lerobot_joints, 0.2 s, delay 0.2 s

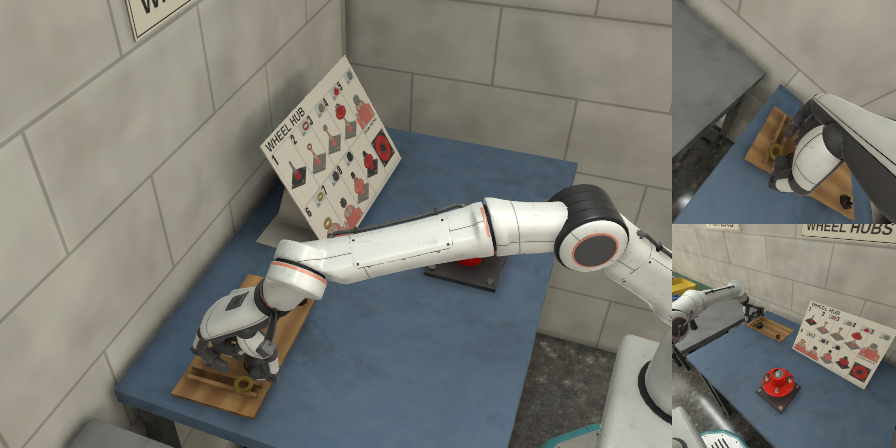R joints -29 43 60 -31 55 16, 773 361 48, -5 -1 -100, 99 11 -5, 24, tips 24 35 154, 24 98 157, 9 62 105, -14 57 93, -30 56 85. Torso joints 364. Base. Camera 263 965 1015, 36 -68 -64, -90 -44 -3
{"j1.pos": -28.7, "j2.pos": 42.8, "j3.pos": 59.6, "j4.pos": -31.3, "j5.pos": 54.5, "j6.pos": 15.9, "grip.pos": 18, "thumb_x.pos": 23.9, "thumb_y.pos": 34.8, "thumb_z.pos": 154.4, "index_x.pos": 23.6, "index_y.pos": 98.4, "index_z.pos": 156.5, "middle_x.pos": 8.9, "middle_y.pos": 61.6, "middle_z.pos": 105.3, "ring_x.pos": -14.0, "ring_y.pos": 57.2, "ring_z.pos": 93.3, "little_x.pos": -30.1, "little_y.pos": 55.6, "little_z.pos": 85.0, "t1.pos": 364.4, "forward.pos": 0.0, "left.pos": 0.0, "turn_left.pos": 0.0}

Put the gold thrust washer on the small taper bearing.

{"j1.pos": -28.6, "j2.pos": 43.6, "j3.pos": 62.7, "j4.pos": -31.2, "j5.pos": 50.0, "j6.pos": 18.8, "grip.pos": 18, "thumb_x.pos": 23.8, "thumb_y.pos": 35.0, "thumb_z.pos": 154.4, "index_x.pos": 23.6, "index_y.pos": 98.6, "index_z.pos": 155.8, "middle_x.pos": 8.9, "middle_y.pos": 61.6, "middle_z.pos": 105.4, "ring_x.pos": -14.0, "ring_y.pos": 57.3, "ring_z.pos": 93.5, "little_x.pos": -29.7, "little_y.pos": 55.8, "little_z.pos": 84.3, "t1.pos": 364.4, "forward.pos": 0.0, "left.pos": -0.1, "turn_left.pos": 0.0}
